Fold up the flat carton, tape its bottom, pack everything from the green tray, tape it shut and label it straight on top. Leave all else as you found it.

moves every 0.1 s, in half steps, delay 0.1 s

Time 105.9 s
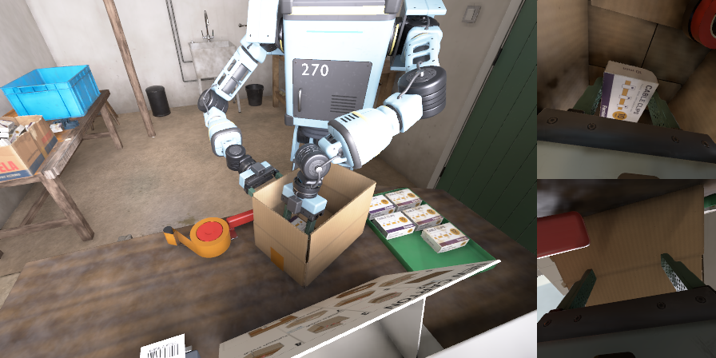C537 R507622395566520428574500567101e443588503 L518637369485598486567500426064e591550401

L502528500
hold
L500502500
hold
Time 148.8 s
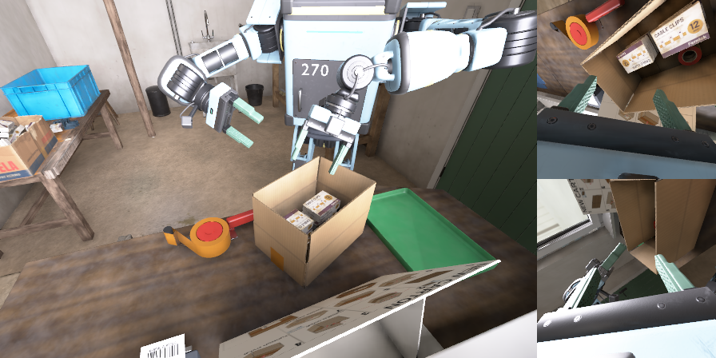C537 R493564389580548465458588524085e430553478 L529582378463589474592538501093e626520394

R532514445454440544500 L547502542532416516505
R535536440456446547500 L545508540532416516500e525508501
R533546438461452549500 L541508541527416515500e519506502
R529554441463458550500 L539510543527414515500e516512501
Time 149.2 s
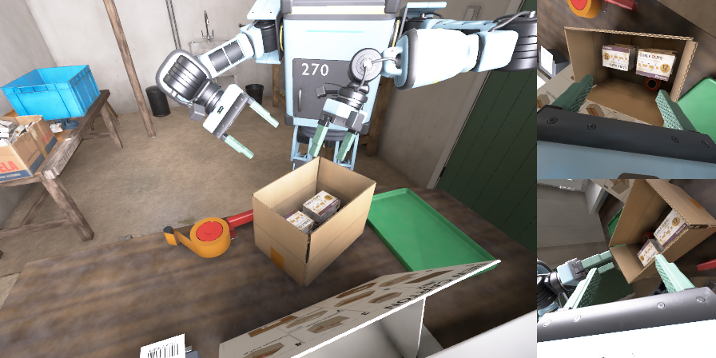C537 R499569377574565480432569474085e443549459 L539583387469591473567541562098e632522395

R525552444466464552500 L539510541526414515500e515516501
R520562447470470553500 L541520541526414515500e516524501
R516554448472478553500 L542518536526414517503e521524504
R513554451472482553500 L544522534526414517500e528528507
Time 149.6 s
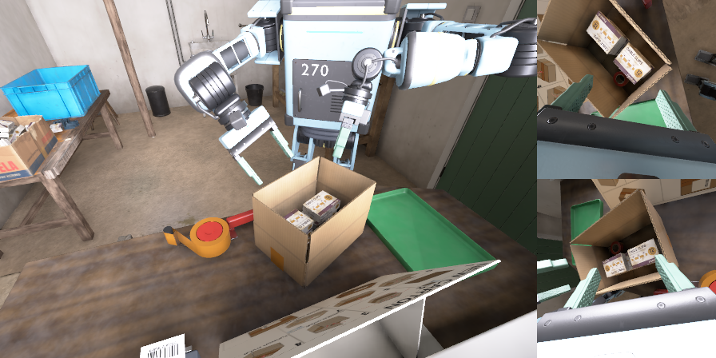C537 R504581365550584479424531443085e454545448 L548586396476593472511531595098e637526395

R510552457473482550500 L545526530526416517500e534532507
R505530473484488532500 L545526522524426516500e541530510
L544530516523438514500e546530513
L539524511521450512500
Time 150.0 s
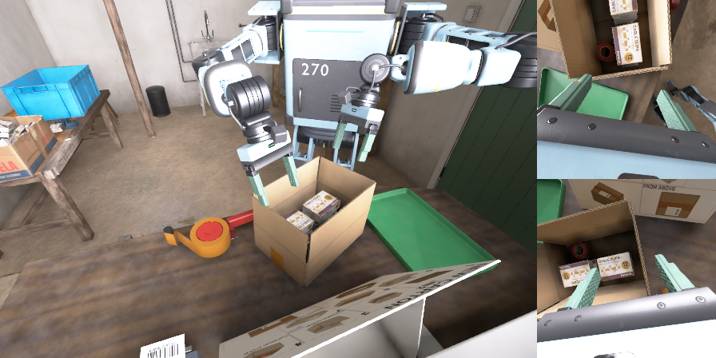C537 R506589357528592471426500432085e460543444 L558592402480595477453511588101e645533397

L534522507518460509500
L521514504509476504500
L506506501502492502500
L500500500
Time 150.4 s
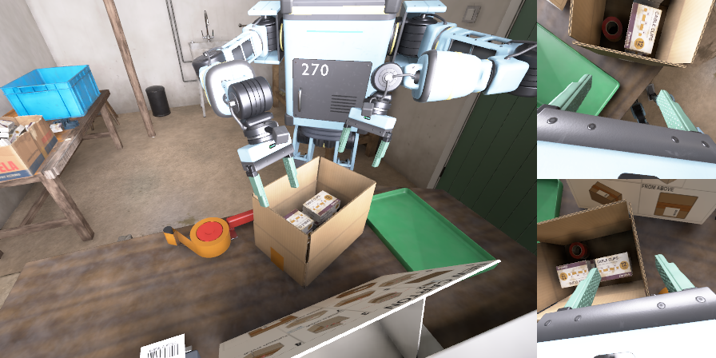C537 R506589357527591470426500433085e460543444 L564595403480596481433500574101e650536400

R500500500
hold
hold
hold
R502500500 L498498500
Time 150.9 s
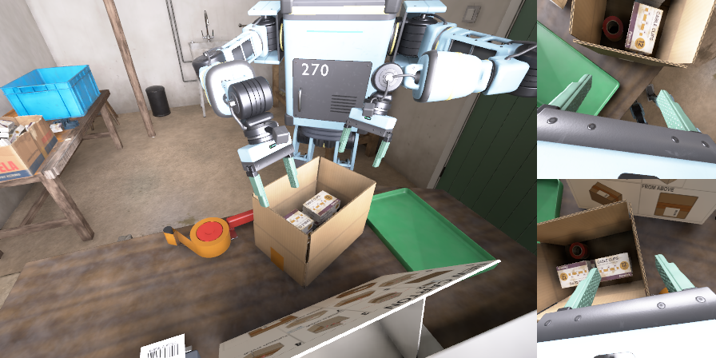C537 R506589357528591470426500433085e460543444 L564595403480596481433500574101e650536400

hold
hold
hold
R496526501498502500500 L494518491
R496552501 L484536481500502500500
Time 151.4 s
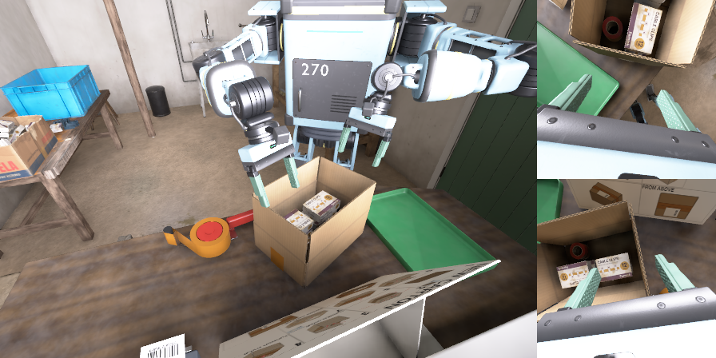C537 R506591357527591470426500433085e460544444 L563596403480596481433500574101e650536400

R504554507500502500500 L474538475500502502500
R515534513 L467526468499502504500
R525518524503502504500 L460516463493502507500
R533510532507500507500 L455514460488500513500
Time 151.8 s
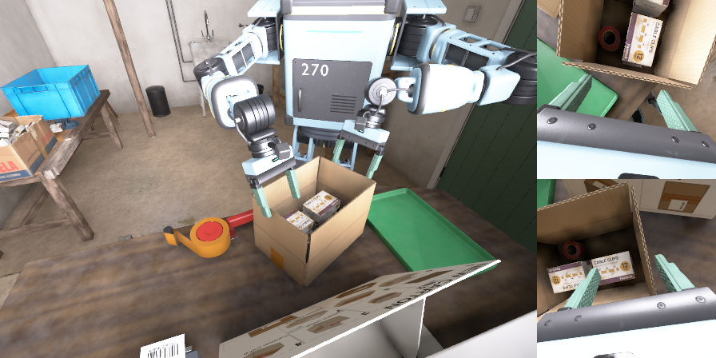C537 R509599360526592470425500434085e460549446 L556603396477595480434500575101e645541398

R537508533512500510500 L453520458485500517500e481518498
R539512531515500513500 L455528458482500520500e486526501
R539520531517500515500 L458538464480500522500e493538505
R539526531517500513500 L465544470480500524500
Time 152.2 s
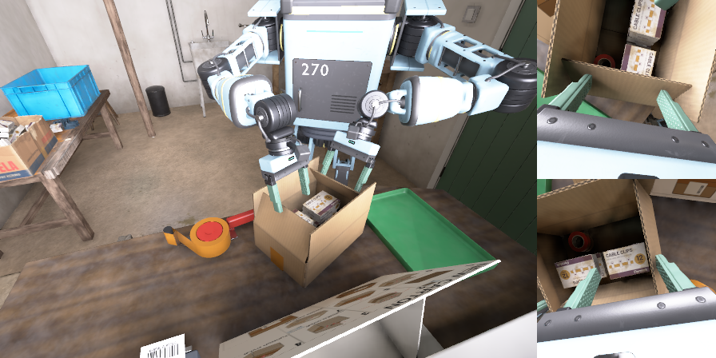C537 R517603368516597481425499434086e465548443 L546609387463586466433500574101e642546398

R536534529516498511500e536500485 L475552478478502525500
R534542528514498509508 L483556487478502525500
R532550526509500506500 L493544493485500519500
R527556525505500503517 L498528498492500512500
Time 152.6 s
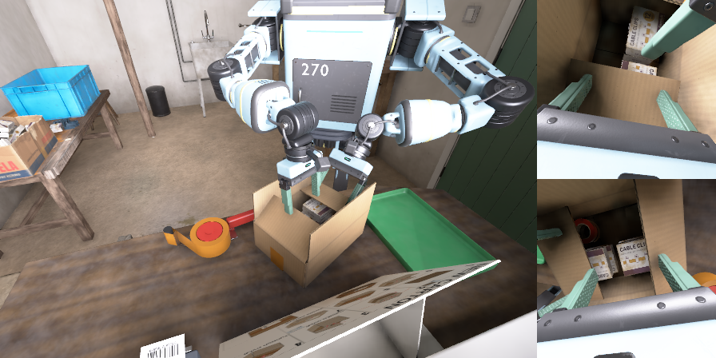C537 R524612373509599488425499434101e472550440 L542619384450574456434500575101e644558403

R525558522 L500514500
R518558517 L502502502
R513540512 L514468509
R507516505 L527428521e529458494
